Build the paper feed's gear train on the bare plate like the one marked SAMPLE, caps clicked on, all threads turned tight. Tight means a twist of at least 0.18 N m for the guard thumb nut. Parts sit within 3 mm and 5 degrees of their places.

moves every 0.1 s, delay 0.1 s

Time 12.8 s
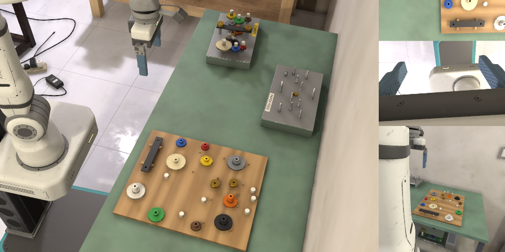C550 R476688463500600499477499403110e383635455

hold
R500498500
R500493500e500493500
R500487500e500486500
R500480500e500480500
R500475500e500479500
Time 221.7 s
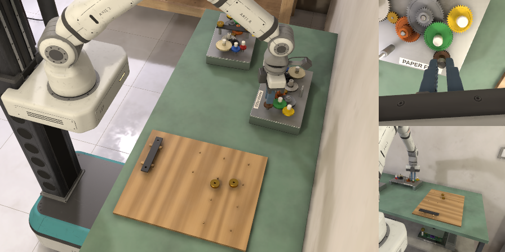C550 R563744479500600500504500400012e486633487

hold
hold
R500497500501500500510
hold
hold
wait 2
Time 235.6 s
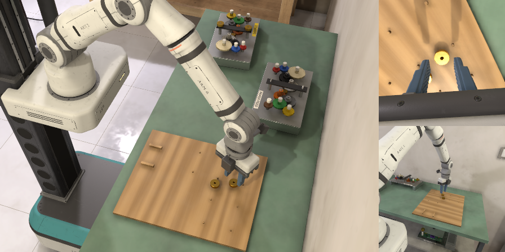C550 R532753413500600500571500429036e474633451

R500501500
R500506500
R500511500
R500514500
R500513500
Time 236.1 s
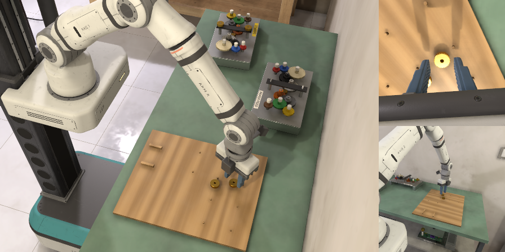C550 R532756413500600500571500429036e475634451

R500509501
R500504501
hold
hold
R500500500500500500464
hold
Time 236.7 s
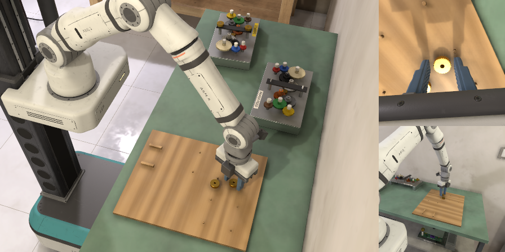C550 R532760413500600500571500429036e476636450

hold
hold
hold
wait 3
R500487500
R501474502500499500500
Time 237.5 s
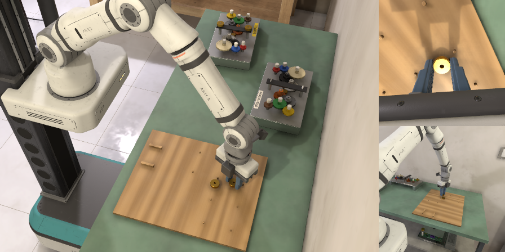C550 R532760413500600500571500429024e476637450

R509465513500495500500
R518466526500490500500
R528473538500485500500
R532482544500482500500
R534487546501481500500
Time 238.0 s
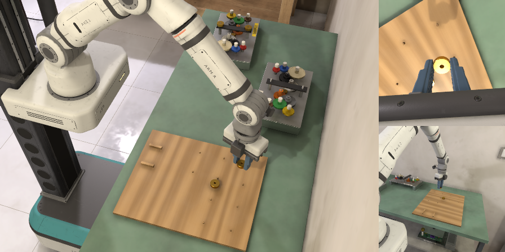C550 R539745422500600500579500439024e475630458

R535489547501481500500
R535488547500481500500
R534488547500481500500
R534488547500481500500
R534489547501481499500
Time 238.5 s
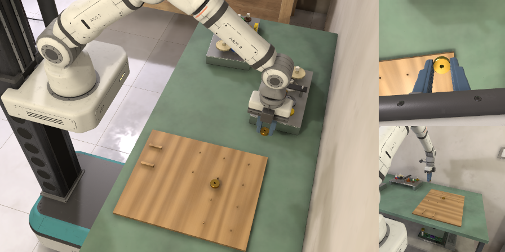C550 R557739446499600500595500469024e482632471

R535491547501480499500
R535493547500480500500
R534497547500481500500
R535500548500481499500
R534500547501481499500
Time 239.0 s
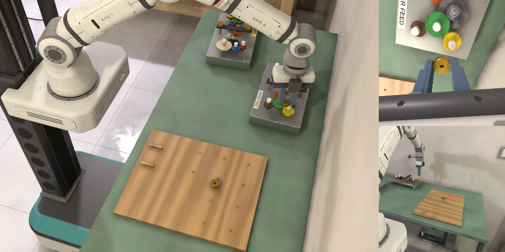C550 R575735470499600500600501503024e491640482

R534500546501481500500
R529500540500484500500
R523500532500487499500
R512500518500493499500
R504501506
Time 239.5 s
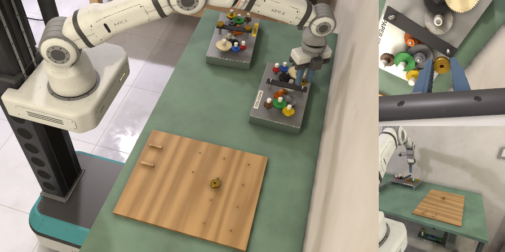C550 R591735492499600500594501533024e501656493

hold
R500500499
hold
hold
R500505500
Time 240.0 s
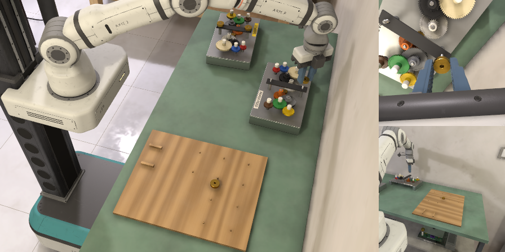C550 R592736493500600500594500535024e502657494

R500510500
R500511500
R499508500
R499507500
R500507500
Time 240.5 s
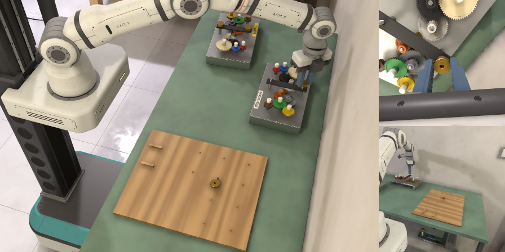C550 R592740493500600500594500535024e502659494

R500507500
R500505500
R500502500
hold
hold
R500502500500521500504
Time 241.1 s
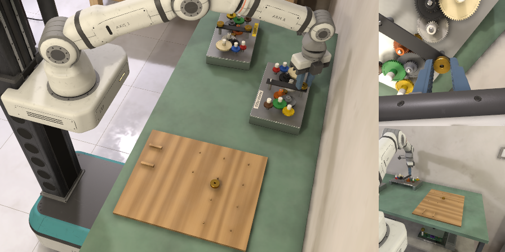C550 R592742493500600500594500535024e503660494

R500502500500543500500
R500502500500555500500
R500502500500556500500
R500502500501556500500
R500501500501556501500
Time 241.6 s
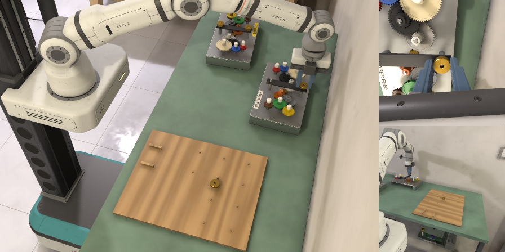C550 R593742493500600500595500469024e503660494

R500501500500556501500
R500501500500556501500
R500501500500556500500
R500501500500556500500
R500501500500556500500
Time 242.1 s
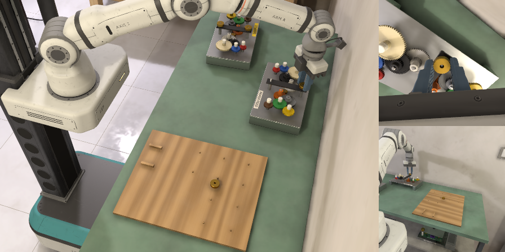C550 R593742493500600500526500403025e503660494

R500501500500556500500
R500501500500556501500
R500501500500555501500
R500501500500555500500
R500501500500556500500
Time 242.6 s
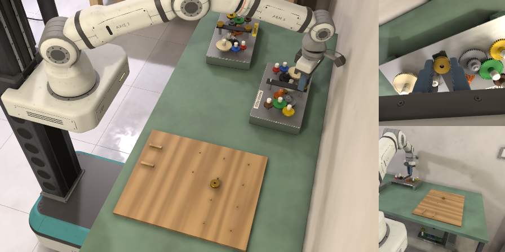C550 R593742493500600500433500425025e503660494

R500501500500556500500
R500501500500555500500
R500500500500555500500
R500500500500556500500
R500500500500556500500
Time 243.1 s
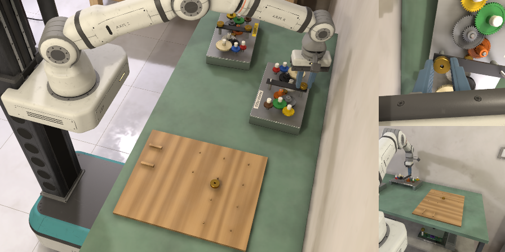C550 R593742493500600500401500514024e503660494

R500499500500552500500
R500499500500533500500
R500499500500513500500
hold
hold
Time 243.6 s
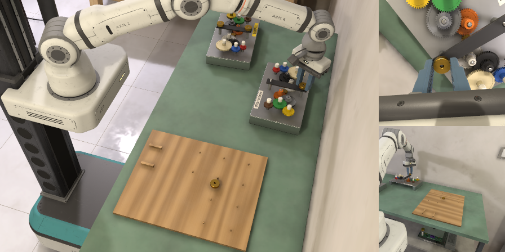C550 R592742493500600499433501574024e503660494

R500499500500497500510
R500499500500491500506
R500500500500474500500
R500500500500457500500
R500500500500447500500
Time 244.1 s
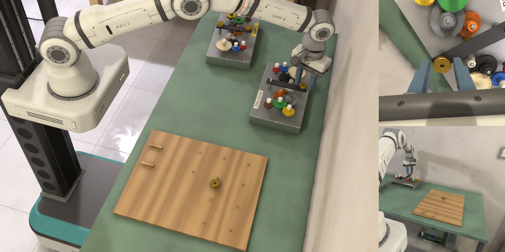C550 R593742493500600499422501562033e503660494

R500500500500445500500
R500500500500445500500
R500500500500446500500
R499499500500446500500
R499500500500445500500
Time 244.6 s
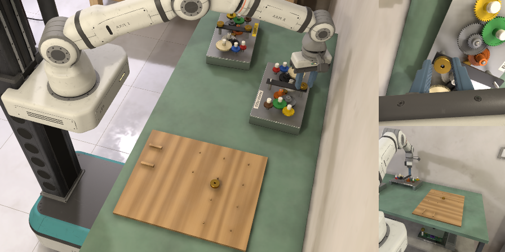C550 R593742493500600500404500472030e503660494

R500499500500445500500
R500500500500445500500
R500500500500445500500
R499500500500445500500
R500499500500446500500
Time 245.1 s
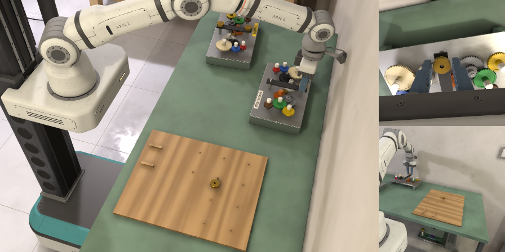C550 R593742493500600500469500405030e503660494

R500499500500446500500
R500500500500445499500
R499500500500445499500
R499499500500445500500
R500499500500445500500
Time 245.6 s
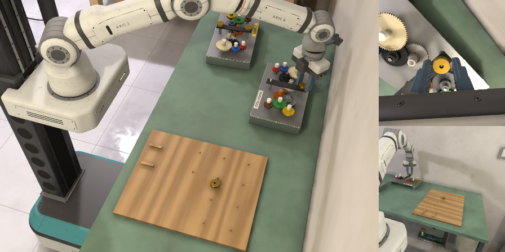C550 R593742493500600500562500421030e503659493

R500501500500445500500
R500500500500446499500
R499500500500446499500
R500499500500449500489
R500500500500470500500
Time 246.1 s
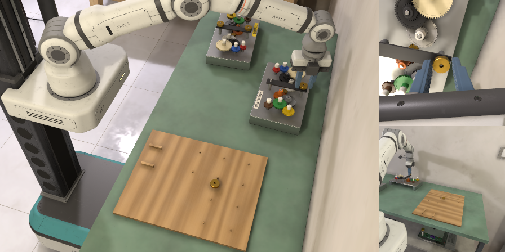C550 R593742493500600501600500506030e503660493

R500500501500496500500
R499499501500524500500
R500499501500543500500
R500500501500553500500
R500500501500555500493
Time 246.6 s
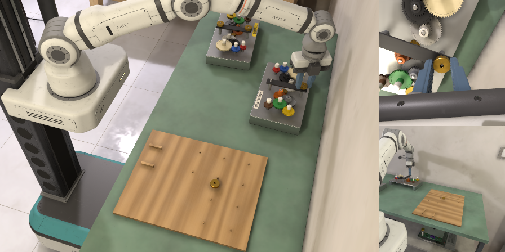C550 R593742493500600500600500502025e503660493

R500501501500556500504
R500501501500556500500
R501501501500555501500
R501501500500554501500
R501501500500555500500
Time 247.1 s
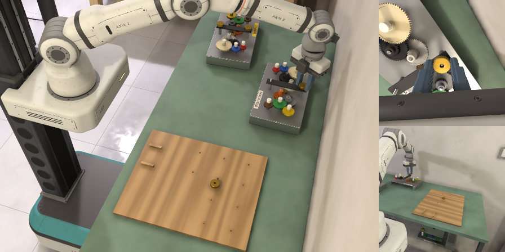C550 R592742493500600500557500418025e503660494

R501501500500555499500
R501501500500555500500
R501501500500555500500
R501501500500555500500
R501501500500555500500
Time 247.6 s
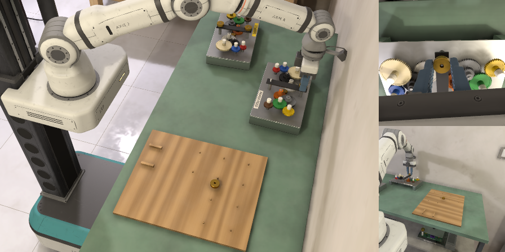C550 R592742493500600500464499407025e503660494

R501501500500555500500
R500501500500554500500
R500501500500554499500
R500500500500555500500
R500500500500555500500
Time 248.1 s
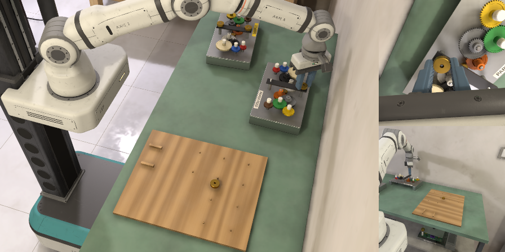C550 R592742493500600500403500477025e503660494

R500500499500555500500
R500499500500555500500
R500499500500551500500
R500499500500533500500
R500499500500513500500
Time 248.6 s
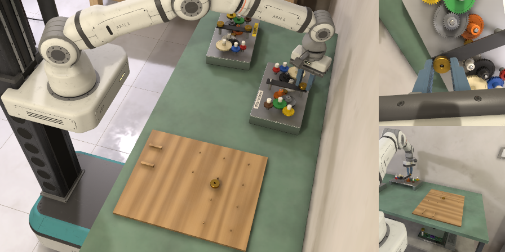C550 R593742493500600500425500566025e503660494

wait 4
R500498500
hold
hold
R500498500500497500510
R500498500500491500506
R500498500500474500500
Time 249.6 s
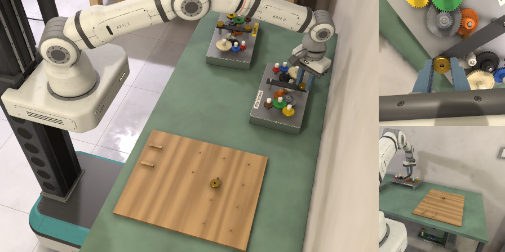C550 R593742493500600499431500572025e503660494

R499499500500457500500
R499501500500447500500
R500500500500445500500
R500500500500445500500
R500500500500446500500
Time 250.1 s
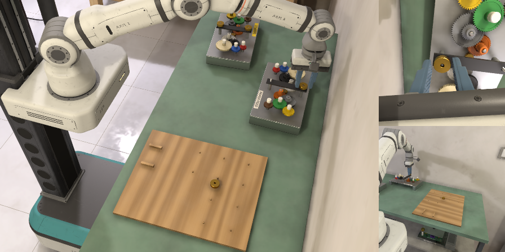C550 R593742493500600499400500501031e503660494

R499500500500446500500
R499500500500445500500
R500500500500445500500
R500500500500445500500
R500499500500445500500
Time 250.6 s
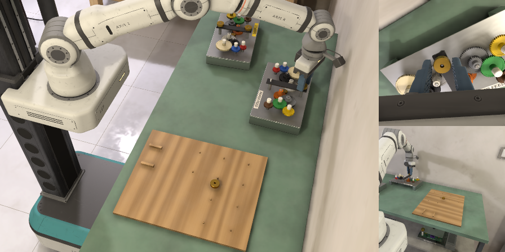C550 R593742493500600500443500418031e503660494

R499499500500445500500
R500499500500446500500
R500500500500446500500
R500500500500445500500
R499500500500445500500
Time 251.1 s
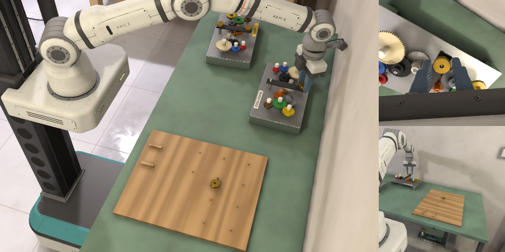C550 R593742493500600500536500407031e503660494

R499500500500445499500
R500500500500446499500
R500499500500446500500
R500500500500445500500
R500500500500445500500
